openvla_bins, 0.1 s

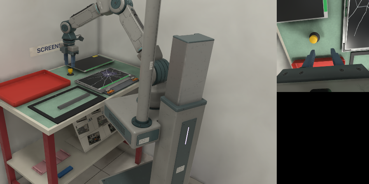R -410 -167 1549, -9 89 44, 81 32 -49, 46. Base. Camera 669, 8 -89 -45

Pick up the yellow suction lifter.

126 125 133 128 128 128 106 128 128 128
